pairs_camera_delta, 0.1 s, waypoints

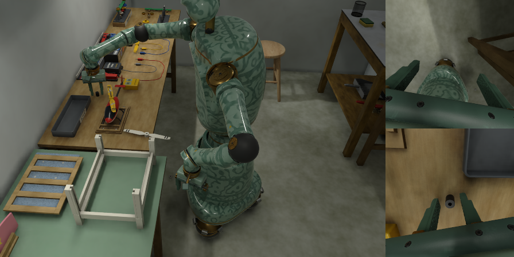R -493 -186 1722, -2 77 64, -98 12 -17, 38. L -6 266 1388, -2 76 65, -88 -32 35, 110. Base. Camera 1768, 2 -76 -65

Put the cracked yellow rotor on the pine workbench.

R: position x=+0 y=-30 z=-26 rotation rx=-0.1 ry=-0.3 rz=-0.3 | L: position x=+0 y=+0 z=+0 rotation rx=+0.0 ry=-0.3 rz=-0.2 | base forward=+0 left=+0 turn_left=+0.0
